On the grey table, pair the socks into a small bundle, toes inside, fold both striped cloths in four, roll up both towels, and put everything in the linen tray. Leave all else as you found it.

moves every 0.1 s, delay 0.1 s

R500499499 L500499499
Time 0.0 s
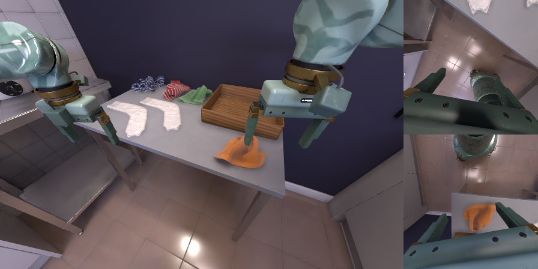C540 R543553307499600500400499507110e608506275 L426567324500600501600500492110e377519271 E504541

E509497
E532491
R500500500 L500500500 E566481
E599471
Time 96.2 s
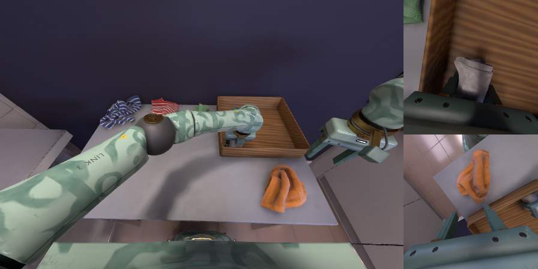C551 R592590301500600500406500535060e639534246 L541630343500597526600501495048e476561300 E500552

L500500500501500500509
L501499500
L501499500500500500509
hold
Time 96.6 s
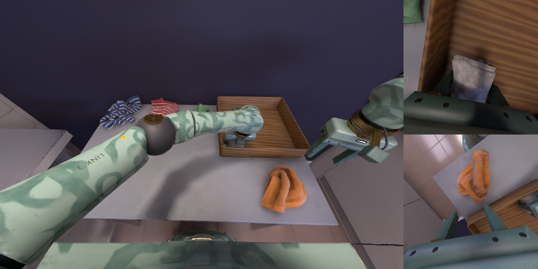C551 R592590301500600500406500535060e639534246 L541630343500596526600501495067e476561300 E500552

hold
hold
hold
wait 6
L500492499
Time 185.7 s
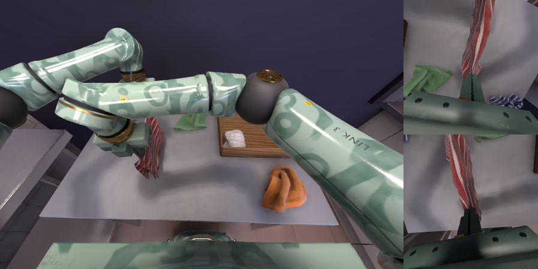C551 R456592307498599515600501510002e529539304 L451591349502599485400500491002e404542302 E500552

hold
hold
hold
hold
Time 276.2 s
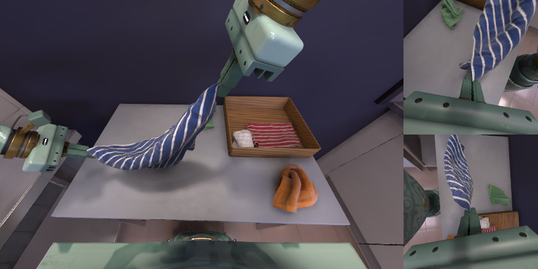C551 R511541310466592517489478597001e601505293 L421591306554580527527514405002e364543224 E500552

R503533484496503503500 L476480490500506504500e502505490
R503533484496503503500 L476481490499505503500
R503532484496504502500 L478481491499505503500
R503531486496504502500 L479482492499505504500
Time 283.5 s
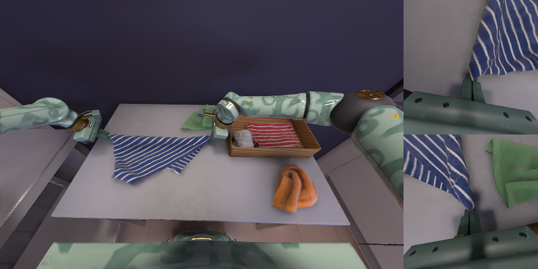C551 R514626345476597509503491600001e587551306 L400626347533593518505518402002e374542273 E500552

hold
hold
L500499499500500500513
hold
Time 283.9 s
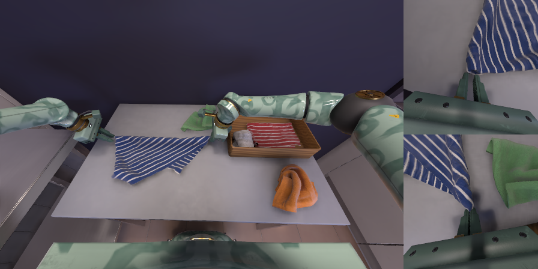C551 R514626345476597509503491600001e587551306 L400626347533593518505518402013e374542273 E500552

L499497499
L497488498
L495480496
L493476494
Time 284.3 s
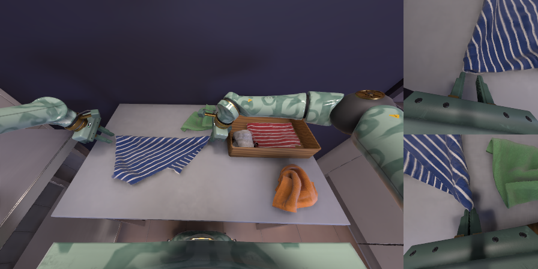C551 R514626345476597509503491600001e587551306 L399624347533593518505518402026e374541272 E500552

L495478492499499500500e494489487
L501487491498494501500
L509495489497490502500
L516498487497488502500
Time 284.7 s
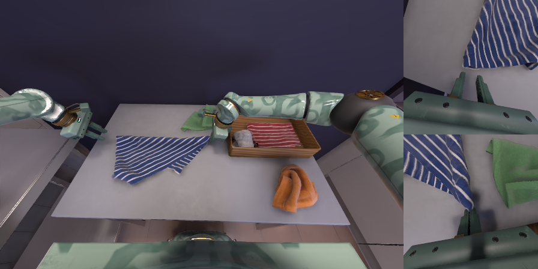C551 R514626345476597509503491600001e587551306 L398616344531593519509517402026e371537267 E500552

L524498485497488502500e496501491
L530498483497488502500e498500495
L535499482497488502500
L541498481497488502500
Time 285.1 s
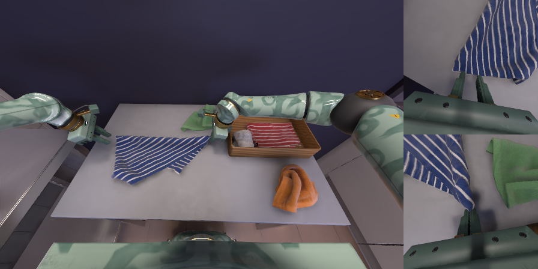C551 R514626345476597509503491600001e587551306 L407616338525595519525513404026e369537264 E500552

L544499480496488502500e504499510
L547498480497488502500e506500514
L548499480497488502500
R500499500 L550498480497488501500
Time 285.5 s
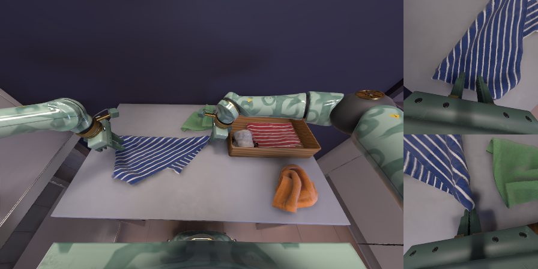C551 R514626345476597509503491600001e587551306 L425615329518596519541510409026e371536267 E500552

L549499480496488501500
L548499481496487502500
L546499483497487502500
L544499484497488502500e534491538
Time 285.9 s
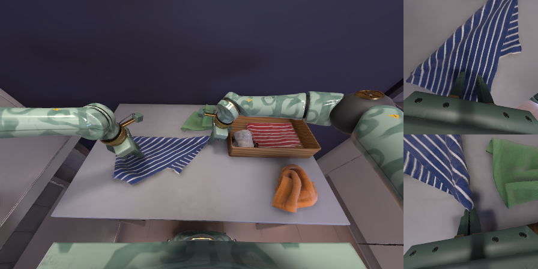C551 R514627345476597509503491600001e587551306 L446615321512598517556507418026e379534281 E500552

L540499486497488502500e538490536
L535499488497488502500
L531501490497488501500
L527505492497491502500
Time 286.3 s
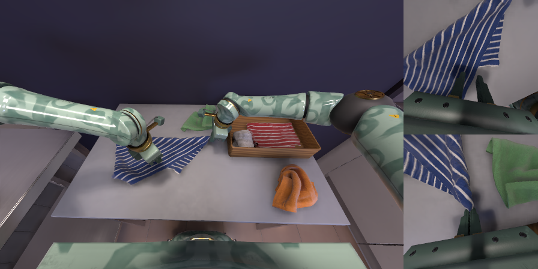C551 R514627345476597509503491600001e587551306 L463615315506599515569506428026e395530296 E500552

L524509494497495503500
L522515495497496504500
L519518495497496504500
L516517496497496504500
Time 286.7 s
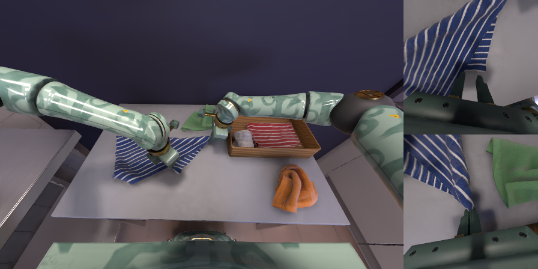C551 R514627345476597509503491600001e587551306 L473619312500599511576507436026e409531305 E500552

L513514496498496503500
L507508498
hold
hold
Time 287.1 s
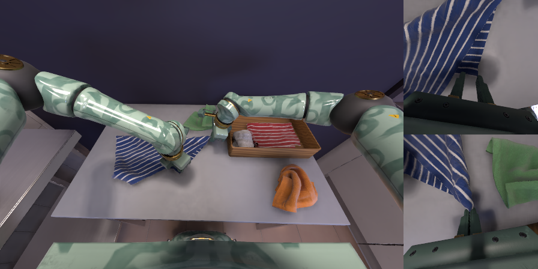C551 R514627345476597509503491600001e587551306 L479625311495600507579508439026e418535308 E500552

hold
hold
L501503499499499500500
L501507499499497500500
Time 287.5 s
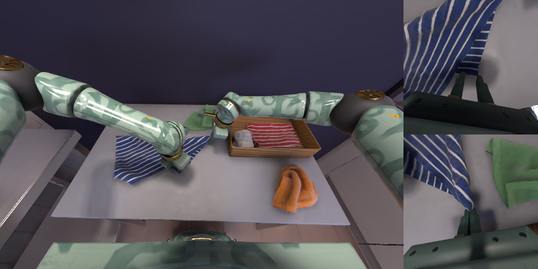C551 R514627345476597509503491600001e587551306 L479625311495600507579508439026e418535308 E500552

L502510499499496500500
L503511499499496500500
L503512499499496500500
L502512500499495500500
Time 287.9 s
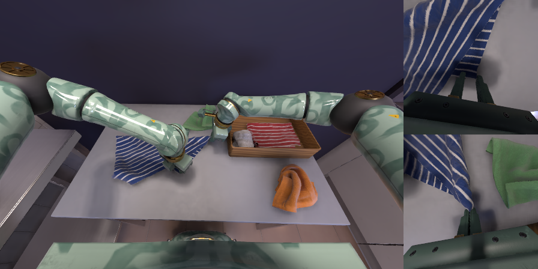C551 R514627345476597509503491600001e587551306 L480630311495600505582507444026e420538309 E500552

L502511499499496501500
L502508500500496501500
L501504499
hold
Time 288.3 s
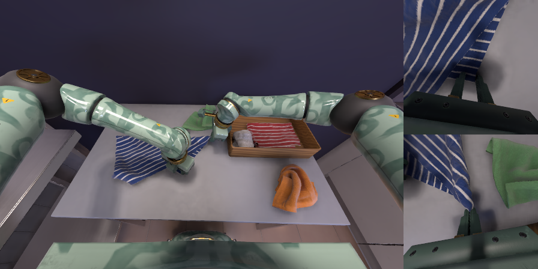C551 R514627345476597509503491600001e587551306 L480634311494600504586508449026e422541310 E500552

hold
L500500500500500500495
hold
hold
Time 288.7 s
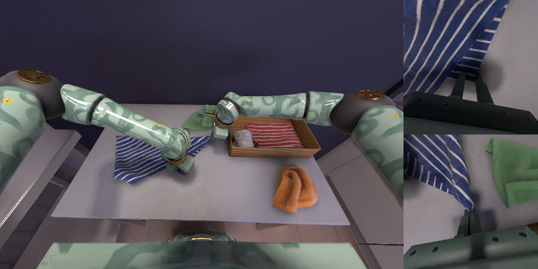C551 R514627345476597509503491600001e587551306 L480634311494600504586507449021e422541310 E500552

hold
L499500500500500500494
hold
hold
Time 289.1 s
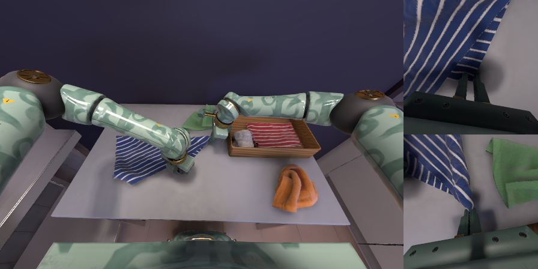C551 R514627345476597509503491600001e587551306 L480634311494600504586507449015e422541310 E500552

hold
L500500499500500500495
hold
L499500500500500500497
hold
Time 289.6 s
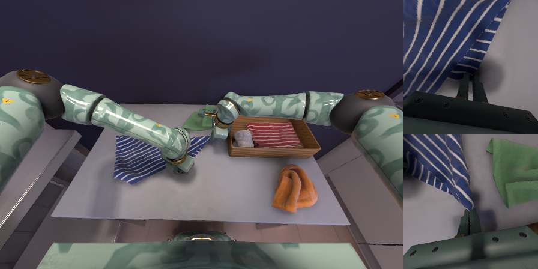C551 R514627345476597509503491600001e587551306 L480634311494600504586507449010e422541310 E500552

hold
hold
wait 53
R499496498 L497495501
R498492495 L495489501
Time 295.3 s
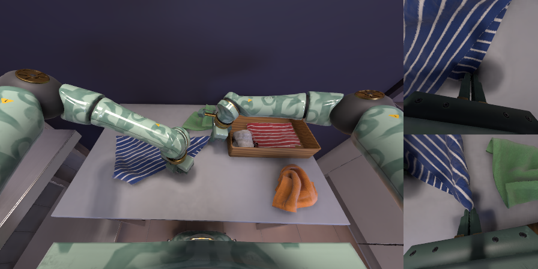C551 R514627345476597509503491600001e587551306 L480634311494600504586507449005e422541310 E500552

R497489493 L493484502500500500495
R497488493 L493481502
R497489493 L493481502
R498491494 L494485502
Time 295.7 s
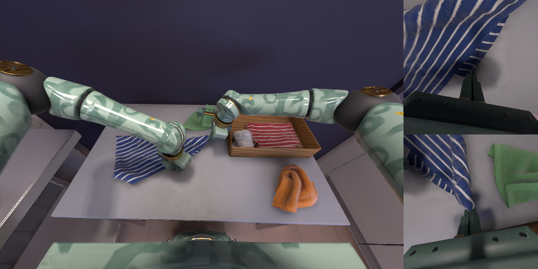C551 R513623343476597509503491600001e588548306 L477628312494600504586507449002e418536309 E500552

R499495496 L497491501
hold
R500499500
hold
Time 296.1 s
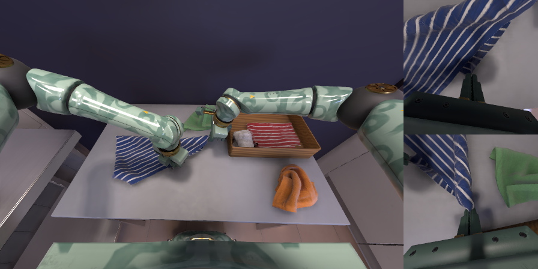C551 R512620341476597509503491600001e588547306 L476624312494600504586507449002e416533308 E500552

L499500499
hold
R500496498 L498496500501502499500
R499490495500500501500 L496489501502505498500
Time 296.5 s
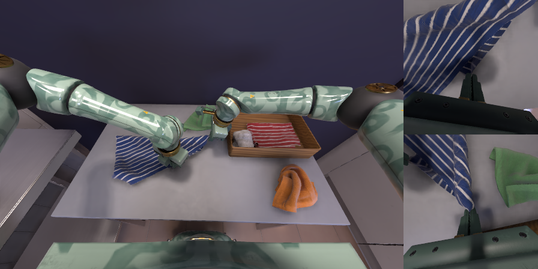C551 R512620342476597509503491600001e588547306 L476624312494600504586507449002e416533308 E500552

R498483493 L493483501504508498500
R498480492501500502500 L491479501505509498500
R497479491501500502500 L489478501504509498500
R497478490500500502500 L489476502504509498500
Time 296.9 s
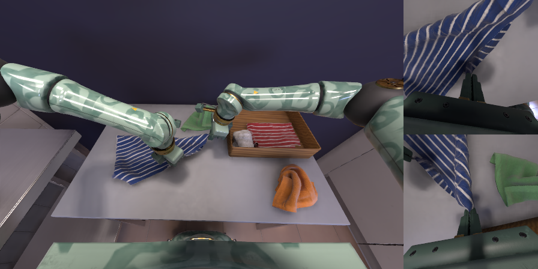C551 R512614339474596510503490600001e591544306 L473617313497600509580508441002e411529305 E500552

R497476489500500502500 L489475502504509498500
R497474489 L488474502505509498500
R497474489500500502500 L488473502505508498500
R497473490500500502500 L487472502504508498500
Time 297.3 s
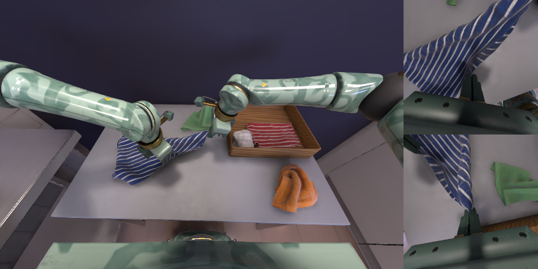C551 R510604335471595511503490599001e593539305 L468607314502599516572509431002e401524299 E500552

R496473491501500502500 L488472502504509499500
R496473491 L488472502504509499500
R495472491500500501500e502482498 L487471502504509498500
R495471492500500501500 L487470502505508498500
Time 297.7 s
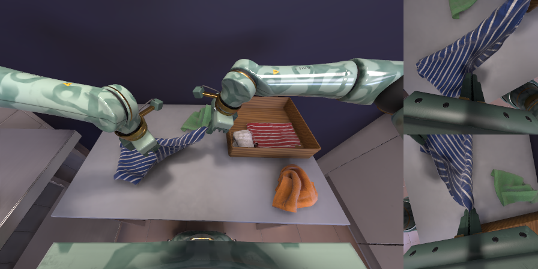C551 R509593331469594512503488599001e595534304 L463595315507597521563512423002e391519291 E500552

R494470493500500501500 L487469501505508499500
R493468493500500501500 L487466502505508500500
R492466493500500501500 L486464502505508500500
R490464493 L485463502505508499500
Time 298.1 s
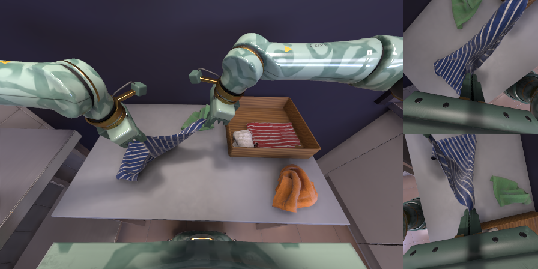C551 R506580328467594512503488599001e594526303 L457582316512595527554517417002e382516280 E500552

R489463493500500501500 L484462502504508499500
R489461493 L484461502505508500500
R489461494501501501500 L485460502505508500500
R489462494 L485460502505508499500
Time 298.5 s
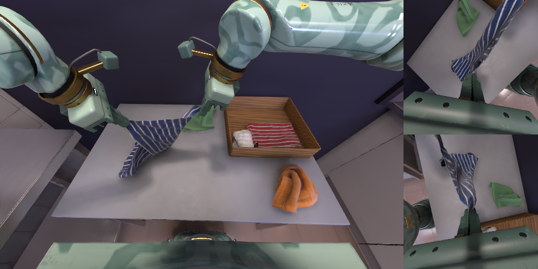C551 R502564325466593512503488599001e591518303 L451566317517593533544523413002e376515269 E500552

R488462493500500501500 L485460503505508499500
R488462494 L485461503505508499500
R489462495500500501500 L485462502505508500500
R489463494501500501500 L486462501505508500500
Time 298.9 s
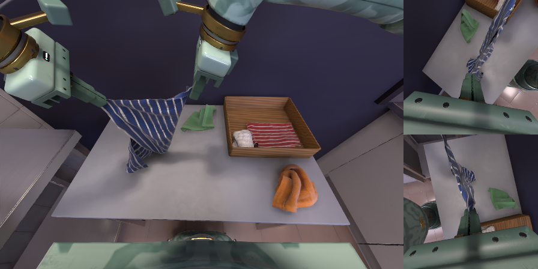C551 R497548322465593513504488599001e586509302 L444549318522590537534529410002e372516261 E500552

R489465494501500501500 L486464502505508499500
R489467495 L487466502505508499500
R490470496500500501500 L488468502505508500500e498496491
R491472496500500502500 L489470501505508500500
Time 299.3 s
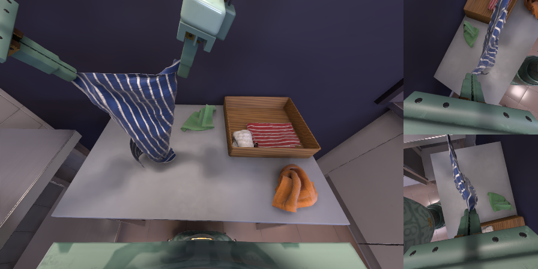C551 R492533320464592513504487599001e581501299 L438533318528587541523535409002e370516257 E500552

R493474495 L490474501505508499500
R493477496501501501500 L491477501505507499500
R495484497 L494483501504506499500
R498492498 L497492500
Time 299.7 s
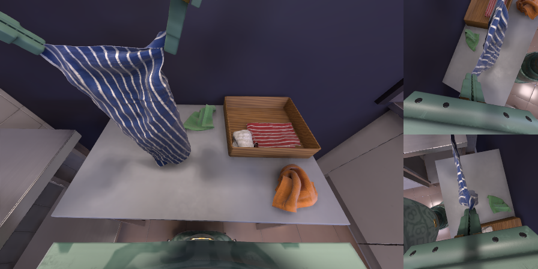C551 R489522318463592514504487599001e576495297 L434522319534584543513541410002e370515254 E500552

L500498500
hold
R500499500
hold
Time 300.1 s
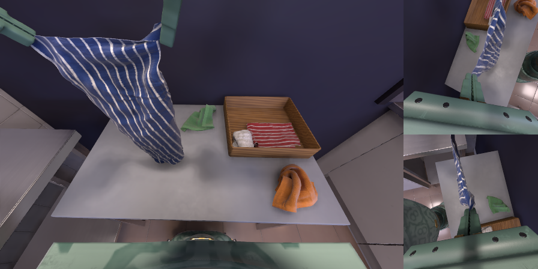C551 R488520318462592514505486599001e576494296 L433520319535583544511543410002e370515254 E500552

hold
hold
hold
hold
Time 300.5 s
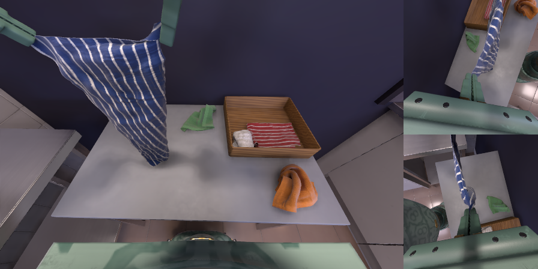C551 R488520318462592514505486599001e576494296 L433520319535583544511543410002e370515254 E500552

hold
hold
hold
hold
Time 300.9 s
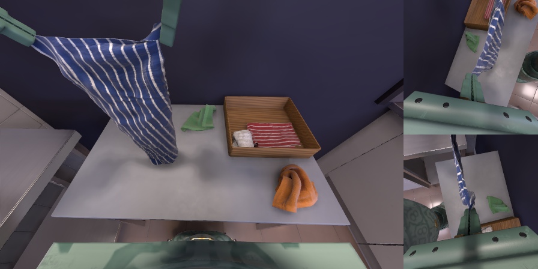C551 R488520318462592514505486599001e576494296 L433520319535583544511543410002e370515254 E500552

hold
hold
hold
hold
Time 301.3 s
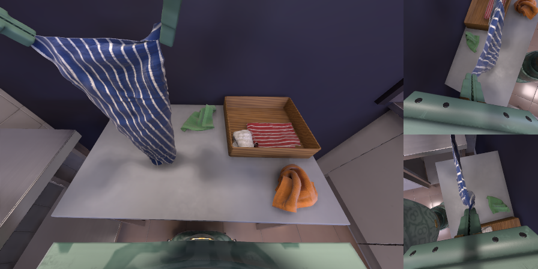C551 R488520318462592514505486599001e576494296 L433520319535583544511543410002e370515254 E500552

hold
hold
hold
hold
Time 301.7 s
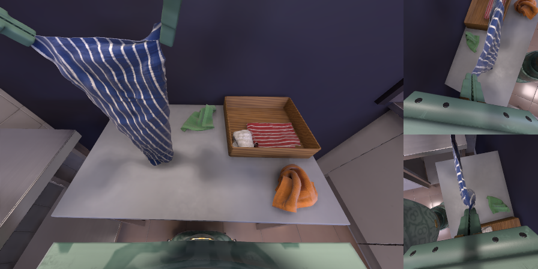C551 R488520318462592514505486599001e576494296 L433520319535583544511543410002e370515254 E500552

hold
R500500500497507501500
R500500500494514503500
R500500499493518503500
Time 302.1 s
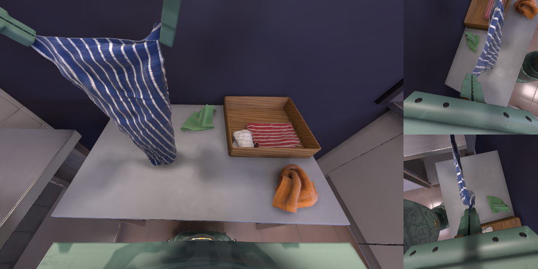C551 R488520318462592514508488599001e576494296 L433520319535583544511543410002e370515254 E500552

R501499499493518503500
R501499499493518503500
R500500500493517503500
R500500500493517502500
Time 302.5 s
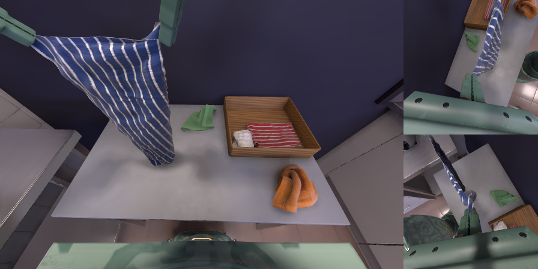C551 R488520318462591514534499594001e576494297 L433520319535583544511543410002e370515254 E500552

R500500500493518502500
R500499499493518503500
R500499499493518503500
R501499499492518503500
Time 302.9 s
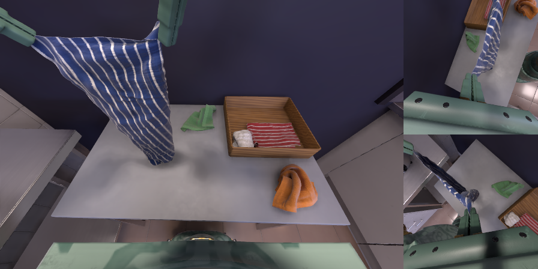C551 R488520318462591515557511582001e576495297 L433520319535583544511543410002e370515254 E500552

R501500500492517503500
R500500500493517503500
R500500499493518502500
R500499499493518502500
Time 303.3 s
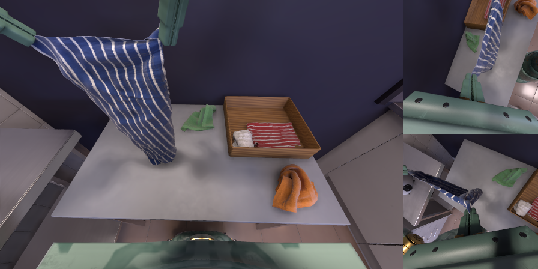C551 R488520318461591514575522563001e576495297 L433520319535583544511543410002e370515254 E500552

R500499499493518503500
R500500499493518503500
R501500500493517502500
R501499500493517502500
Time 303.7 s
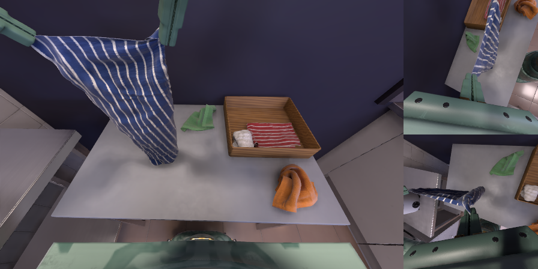C551 R488520318462591514587531538001e576495297 L433520319535583544511543410002e370515254 E500552

R500499499493518503500
R500500499493518503500
R500500499493517503500
R500499500493517503500
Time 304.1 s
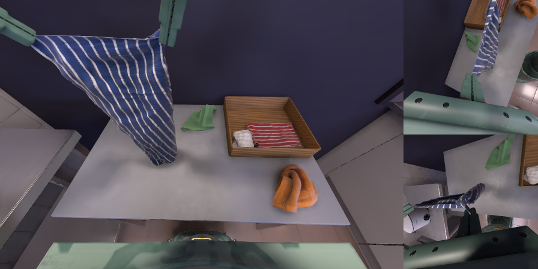C551 R488520318462591515592537511001e576495297 L433520319535583544511543410002e370515254 E500552

R500499500493517502500
R501499499493517502500
R501499499493517503500
R501500499493518503500
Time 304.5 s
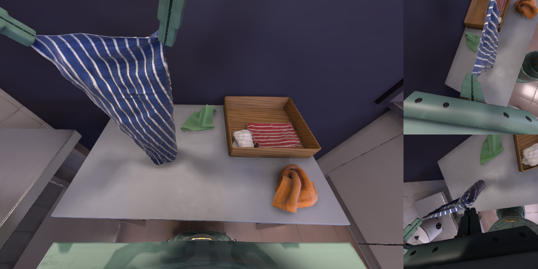C551 R488520318462591514590540484001e576495297 L433520319535583544511543410002e370515254 E500552

R500500500493517502500
R500499500493517502500
R500499499493517503500
R501499499493517503500
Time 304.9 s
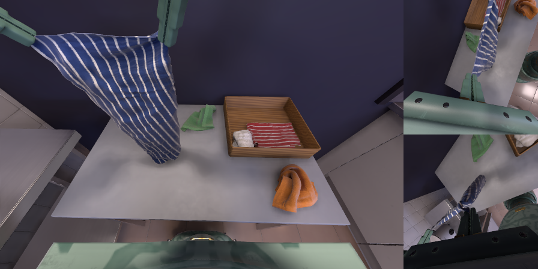C551 R488520318462591514581540458001e576495297 L433520319535583544511543410002e370515254 E500552

R501500500493517502500
R501500500493518502500
R500500499493518502500
R501499499493517503500
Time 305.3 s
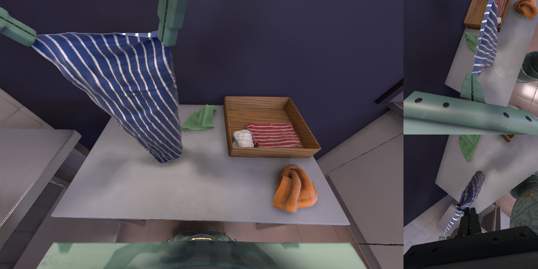C551 R488520318462591514566538435001e576496297 L433520319536583543511543410002e370515254 E500552

R501499500493517503500
R501499500493517502500
R501500500493518502500
R502500500493518502500
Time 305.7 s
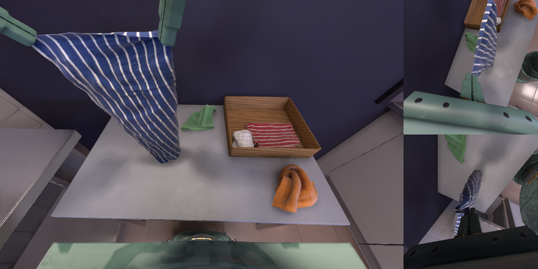C551 R488520318461591514546532417001e575496298 L433520319536583543511543410002e370515254 E500552

R502500500493518502500
R502500500493518502500
R502500500493517502500
R502499500493517501500
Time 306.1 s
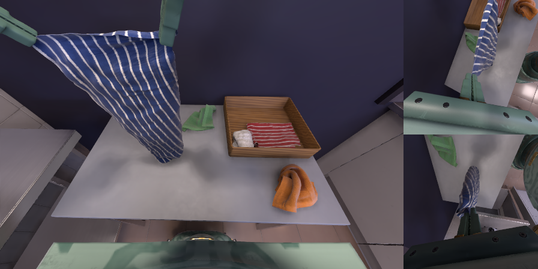C551 R488520318461591514522524406001e575496298 L434520319536583543511543410002e370515254 E500552

R503499500493518501500
R503500500493518502500
R503500500494517502500
R503500500496511500500
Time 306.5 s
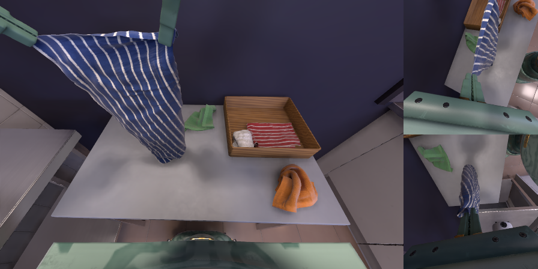C551 R487520318461591514498515401001e575497298 L434520319536583543511542410002e370515254 E500552

R503499500498505499500
hold
hold
hold
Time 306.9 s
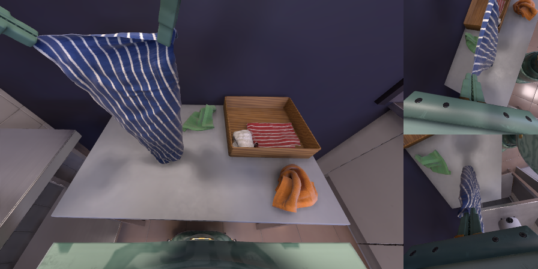C551 R487520318461591514488510401001e575497298 L434520319536582543510542410002e370515254 E500552

hold
hold
hold
hold
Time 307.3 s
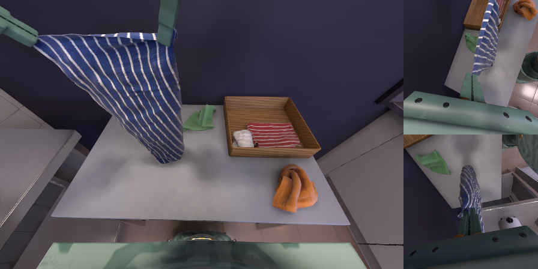C551 R487520318461591514488510401001e575497298 L434520319536583543510542410002e370515254 E500552

hold
hold
hold
R504507500504494498500 L500498501501500503500
